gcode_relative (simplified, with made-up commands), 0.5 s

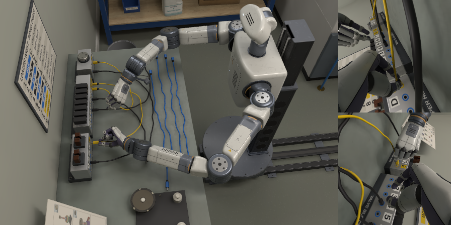R 727 72 103, 78 -1 -63, 1 100 0, 9, tips 15 30 124, 15 64 125, 6 43 74, -10 40 66, -22 39 59. L 768 240 62, 95 0 -31, 0 100 0, 0, tips 13 -36 124, 17 -55 126, 7 -44 65, -10 -43 58, -22 -41 52. Base. Camera 532 988 1322, -5 -57 -82, -99 11 -2

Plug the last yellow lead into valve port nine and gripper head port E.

T1 G91 G1 X0.0 Y0.0 Z0.0 A0.0 B0.0 C0.0 S8.8
T2 G91 G1 X7.7 Y0.7 Z-2.0
T2 M100 (thumb) -0.6 -2.1 -1.3
T2 M100 (index) 0.2 2.0 -1.8
T2 M100 (middle) 0.0 -0.5 -1.0
T2 M100 (ring) 0.6 -0.1 -0.9
